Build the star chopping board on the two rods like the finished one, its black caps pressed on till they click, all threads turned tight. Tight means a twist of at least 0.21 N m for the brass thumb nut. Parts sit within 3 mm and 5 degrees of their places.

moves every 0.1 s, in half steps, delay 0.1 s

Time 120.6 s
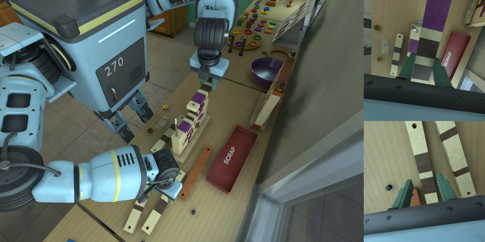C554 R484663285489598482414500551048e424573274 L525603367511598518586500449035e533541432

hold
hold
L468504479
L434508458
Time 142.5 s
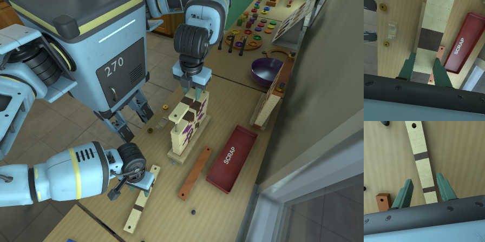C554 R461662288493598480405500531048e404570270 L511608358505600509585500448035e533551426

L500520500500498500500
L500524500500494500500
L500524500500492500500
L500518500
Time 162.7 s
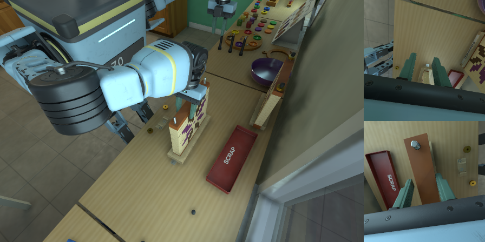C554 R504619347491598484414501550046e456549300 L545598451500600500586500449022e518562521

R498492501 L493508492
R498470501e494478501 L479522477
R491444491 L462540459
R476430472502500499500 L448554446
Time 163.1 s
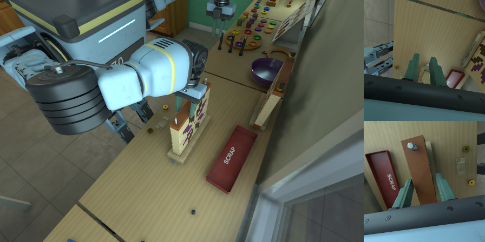C554 R503615347491598484414500550046e455545300 L541601448500600500586500449022e519563519

R458432452504500498500 L442562438
R446446438505500497500 L437566434e537496455
R438460431505500497500 L437566434
R434470429505500497500e408492443 L440564435500500500500
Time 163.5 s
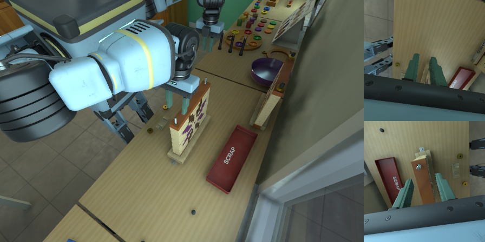C554 R494601336493599487414501551046e439540288 L528615434500600500586500449022e527562509

R433480427505500497500e403500448 L441566437
R433490427504500500500e403512450 L441566437
R432498425504500500500e401522456 L439566438
R432500425505500497500e395528461 L441564437
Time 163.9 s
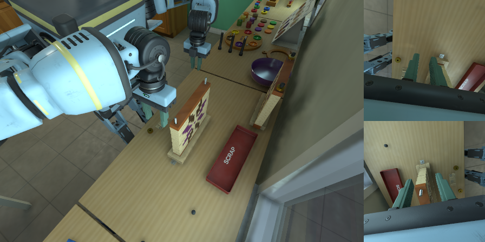C554 R479598320495599491414500550046e417543277 L515630420500600500586500449022e538565490

R431500424505500497500e392530470 L440564435
R432502425505500497500 L438564436
R432500425505500497500 L439564438
R432498425504500498500 L441564437500500500500
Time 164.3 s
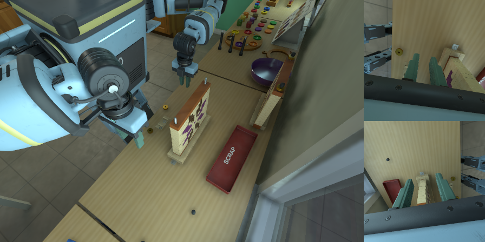C554 R464598303497600496414500550046e392551271 L501644406500600500586500449022e543575466

R433500427504502498500 L441566437
R434502429504502498500 L438566436
R445502441504500498500 L441564437
R464500458 L442562438e467550411
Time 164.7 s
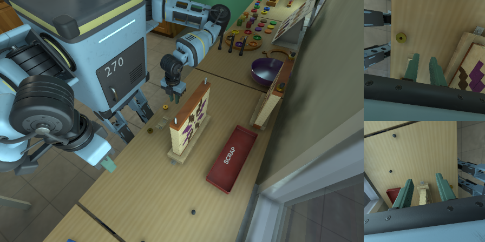C554 R449598288499600499414500551046e373559273 L487659392500600500586500449022e539588443

R480500476502500499500 L451552447
R493500492 L467536464
L481522481
L492508493
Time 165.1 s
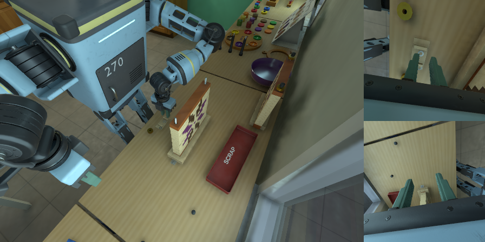C554 R445598283500600501414500551046e370561274 L478669382500600500586500449022e533595431

hold
R500500500
hold
L498510501
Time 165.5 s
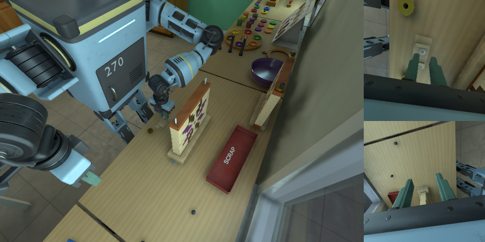C554 R445598283500600500414500551046e370561274 L477669381500600500586500449022e533595431

L496526500
L493536499
L495538498
L499534498
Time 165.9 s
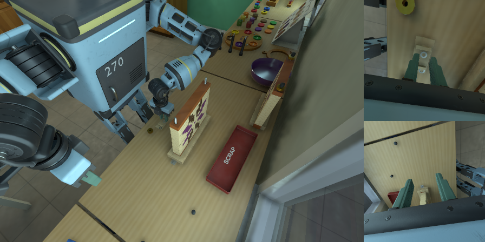C554 R445598283500600500414500551046e370561274 L476676381500600500586500449022e531599430

L500526500
L500516500
hold
hold
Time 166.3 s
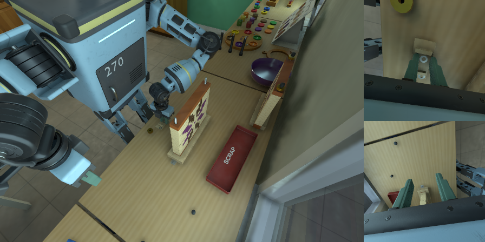C554 R445597283500600500414500551046e370561274 L476680381500600500586500449022e531601430

L498504501500500500478
hold
hold
L501504502
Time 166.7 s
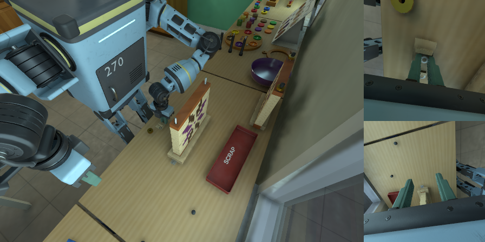C554 R445598283500600500414500551046e370561274 L476680381500600500586499449014e531601430

L501500502
L501482502
L503456501
L510426497e518452499
L521408493e523436501
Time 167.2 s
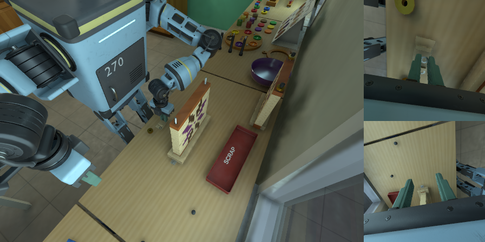C554 R445597283500600500414500551046e370561274 L477671381500600500586499449014e533596431

L532402492
L540406490
L543408488
L542408489
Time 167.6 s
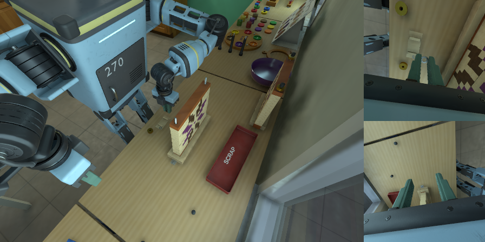C554 R445597283500600500414500551046e370561274 L485650379500600500586500449014e538582434

L542408489
L543408488e510438519
L543410488e506440519
L545408487e504446520
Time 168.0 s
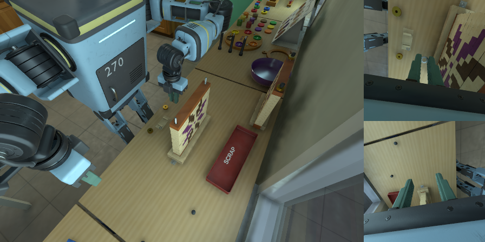C554 R445597283500600500414500551046e370561274 L495629376500600500586499449014e540569438

L544410490e503450519
L548412492e503454521
L559420500e503460530
L571434509500500500500e504470541
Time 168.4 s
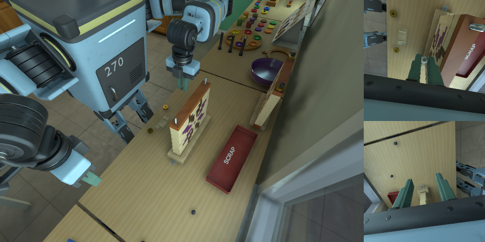C554 R445597283500600500414500551046e370561274 L506610374501600500586499449014e541558444

L580458522e507486551
L582476530
L563494527
L537502518
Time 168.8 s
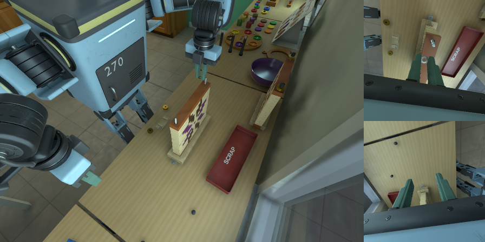C554 R446598283500600500414500551046e370561274 L523604380500600500586500449014e542557454

L518502508
hold
hold
hold
L505508513
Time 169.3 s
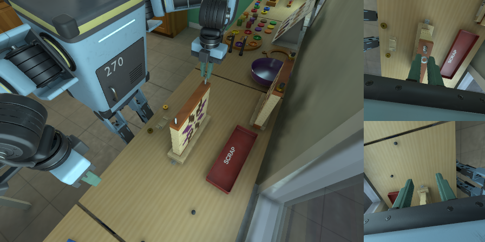C554 R445598283500600500414500551046e370561274 L525604381500600500586500449014e542558456

L511514524
L509512516
L501508502
L497506495
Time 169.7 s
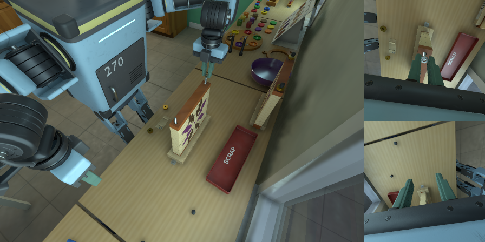C554 R446597283500600500414500551046e370561274 L526606384500600500586500449014e543559459

L499506494
L500506496
L499506498
L500508500
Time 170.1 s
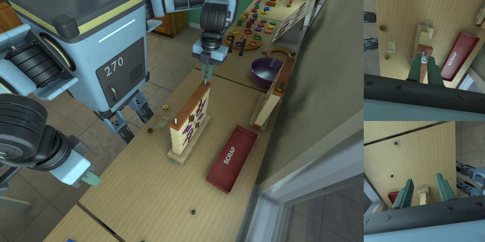C554 R445598283500600500414500551046e370561274 L526607383500600500586500449014e543560458

L500510500
L500508500
hold
hold
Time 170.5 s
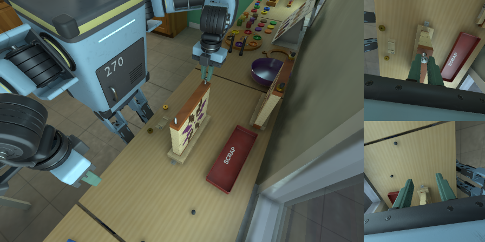C554 R445598283500600500414500551046e370561274 L526609383500600500586500449014e543561458

hold
R505514518500500500476 L500516500
R512532539 L500532500
R519550560 L500534500
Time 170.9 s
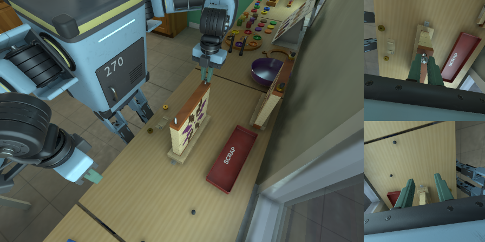C554 R447601287500600500414500551026e371561273 L526613383500600500586500449014e543563458

R524558573e535490493 L502522499
R524564582500500500500 L500512500
R523564581
R525566580
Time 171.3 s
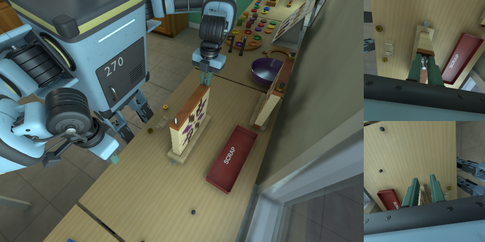C554 R452615304500600500414500551022e381559271 L526615383501600500586499449014e543564458

R525564580
R526564581
R526564581e598504501
R523566581
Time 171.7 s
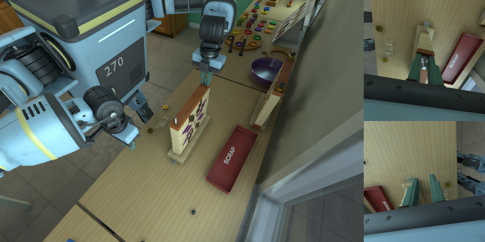C554 R457629322500600500414500551022e401560270 L526615383501600500586499449014e543564458

R525564580500502500500
R525564580
R525564580
R523566581
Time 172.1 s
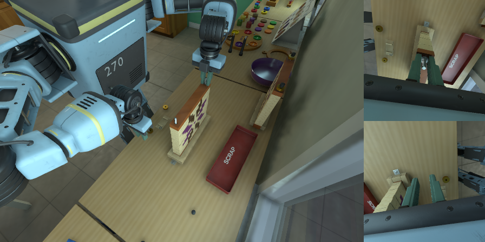C554 R462644340500600500414500551022e426567275 L526615383501600500586500449014e543564458

R525564580e599546549
R525564580 Le501496502
R524564578500500500500
R523564576
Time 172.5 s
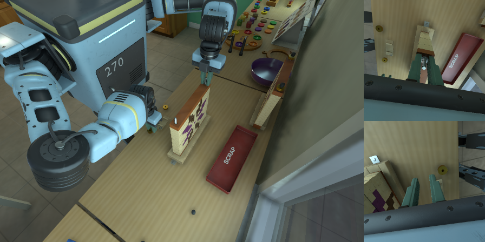C554 R467658358500600500414500551022e446579287 L526615383501600500586499449014e543563458

R521560573
R516544555
R510528535
R507514517
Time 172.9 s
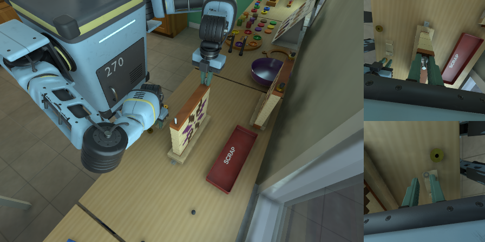C554 R471668370500600500414500551022e456589298 L526615383501600500586499449014e543563458

hold
hold
hold
L500504500501500502528
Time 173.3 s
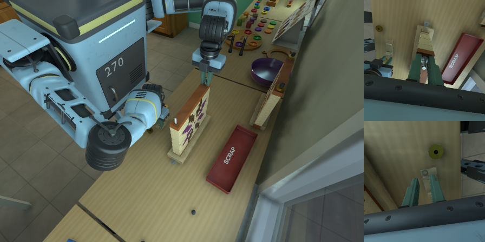C554 R471669371500600500414500551022e456589299 L526615383501600500586499449014e543563458

hold
L500504500500500500500
hold
hold
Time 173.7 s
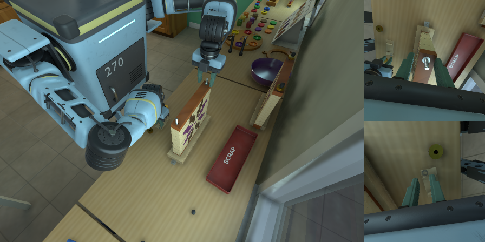C554 R471669371500600500414500551022e456589299 L526615383501600500586499449042e543563458

hold
R499510498 L500492500
R496526497501498502500 L501468502
R496536497 L510448518
R498538496 L527444545
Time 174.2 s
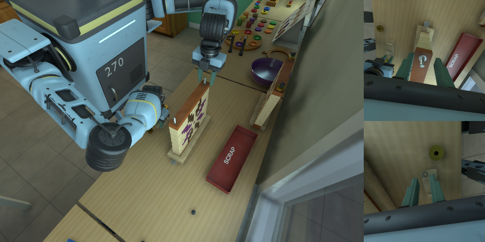C554 R471672371500600500414499551022e455592299 L526610384500600500586500449042e543560460

R498534501 L539454572
R500528500 L547468586e490490590
R500518500 L546480593e483496595
L542486598e478504598
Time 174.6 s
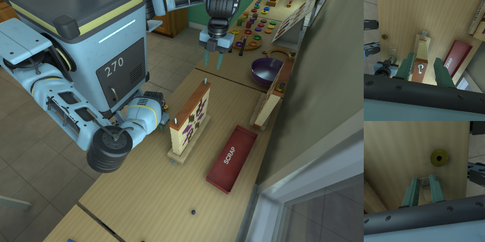C554 R471679370499600500414499551022e454595300 L535601400500600500586500449042e541558479

L536488599e473510597
L530490602e466508593
L524490603500500500500
R500504500499500498500 L518494604
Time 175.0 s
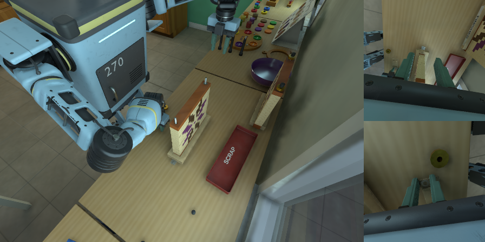C554 R471679370499600500414499550022e454595300 L543599422500600500586500449042e533560500

L512494605
L503498603
L501500586
L500500559
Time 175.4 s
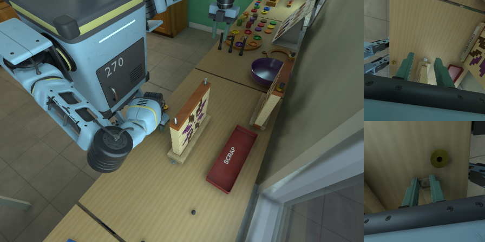C554 R471679370500600500414500550022e454595300 L545598445500600500586500449042e521564517

L500500534
hold
hold
hold
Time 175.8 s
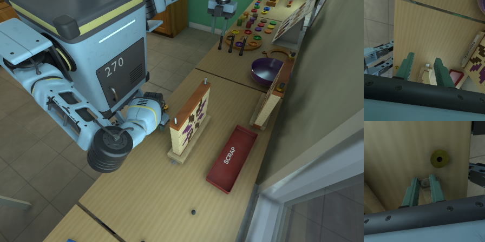C554 R471679370500600500414500550022e454595300 L545598451500600500586500449042e518565520

hold
R500504500500500500478 L500500500
hold
hold
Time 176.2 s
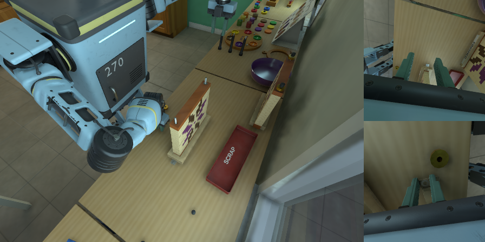C554 R471679370500600500414500550017e454595300 L545598451500600500586500449042e518565520

hold
R498500501
R498482501e504482500
R502456499
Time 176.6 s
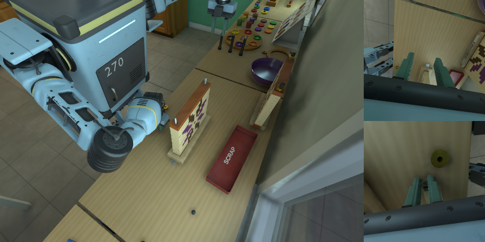C554 R471679370500600500414500550015e455594300 L545598451500600500586500449042e518565520

R508428493
R512412484
R520404473
R523406467
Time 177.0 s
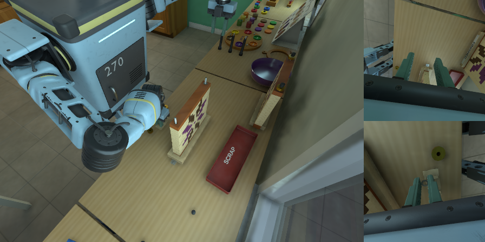C554 R473662368500600500414500550015e454582295 L545598451500600500586500449042e518564520

R527406465e482430471
R526408463500500500500e479430473
R524408464
R526408463
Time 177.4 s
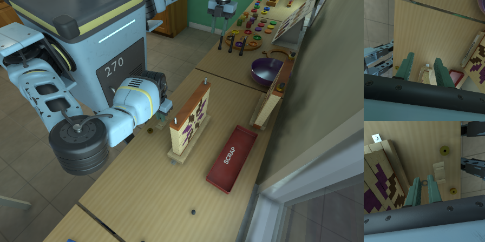C554 R478642360500600500414500551015e449567289 L545598451500600500586500449042e518565520

R526410463
R526410463
R526408463
R527408465e475452491
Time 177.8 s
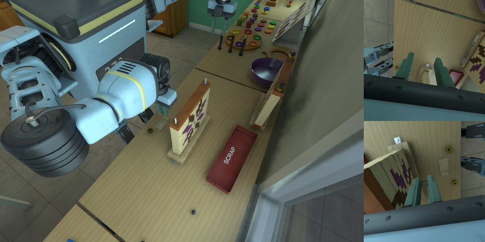C554 R484621352500600500414500551015e443557285 L545598451500600500586500449042e518565520

R526412463e477452495
R528416460e478460496
R536446449500500500500e483482493
R543476440e486498492
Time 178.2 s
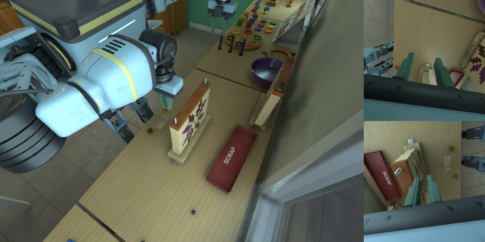C554 R490602343500600500414500551015e438548284 L545598451500600500586500449042e518564520

R532508451
R521514468
R508514486
hold
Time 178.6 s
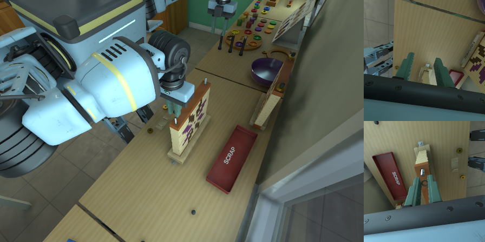C554 R496603334499600500414500551015e437551283 L545598451500600500586500449042e518565520

hold
hold
R493508492
R487514484
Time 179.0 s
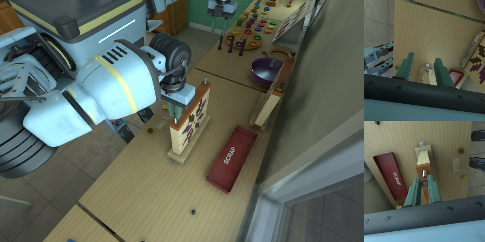C554 R496604334500600500414500551015e436551283 L545598451500600500586500449042e518565520

R491512491
R500508500
R505506504
R505506504
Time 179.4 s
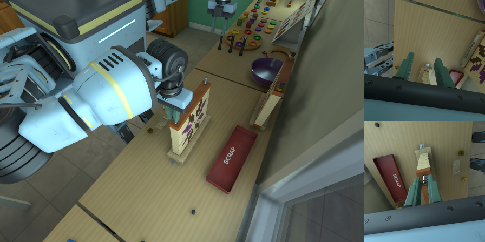C554 R495606332500600500414500551015e436552282 L545598451500600500586500449042e518565520

R502506504
R501508502
R500510500
R500510500
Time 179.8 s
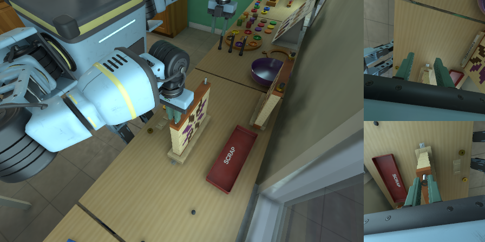C554 R495607333500600500414500551015e436553282 L545598451500600500586500449042e518565520

R500508500
hold
hold
R500490500
R502476504
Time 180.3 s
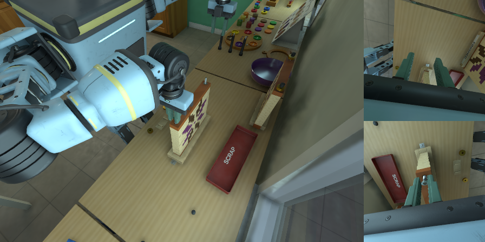C554 R495608333500600500414500551015e436553282 L545598451500600500586500449042e518565520

R514478522
R523496538
R517522527e525502516
R505540509
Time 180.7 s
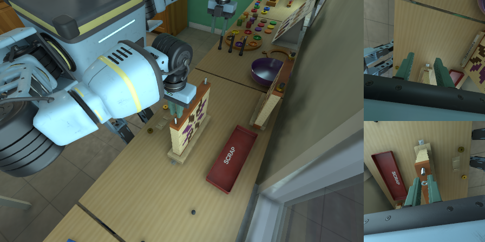C554 R498606338500600500414500551015e441552285 L545598451500600500586500449042e518565520

R499542498
R498538496
R499524498
R500512500
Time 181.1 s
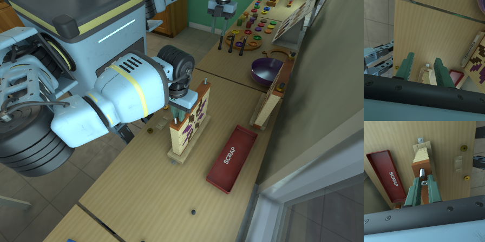C554 R498614338500600500414500551015e441556285 L545598451500600500586500449042e518564520

R501508502
hold
hold
hold
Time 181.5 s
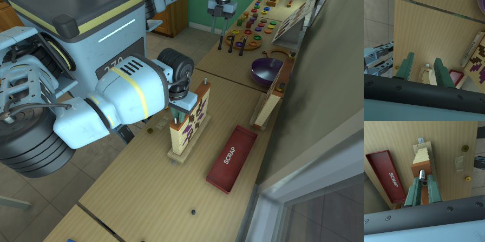C554 R498614338500600499414500551015e441556285 L545598451500600500586500449042e518564520

R500506500500500500510
R500506500500500500507
hold
hold
hold
